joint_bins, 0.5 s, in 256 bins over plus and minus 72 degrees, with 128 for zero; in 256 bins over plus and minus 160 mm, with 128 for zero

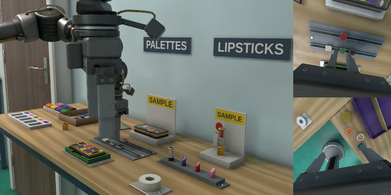R joints 140 38 -128 109 -75 34 153, 479 -323 1083, 0 0 -100, 0 -100 0, 110. L joints 106 20 -121 81 -67 19 -7, 603 218 887, 0 0 -100, 37 -93 0, 27. Torso joints 675. Camera 409 -807 1207, 28 94 -19, 96 -29 0

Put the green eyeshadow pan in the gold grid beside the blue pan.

128 128 128 128 128 128 128 255 125 127 125 128 132 126 129 62 128
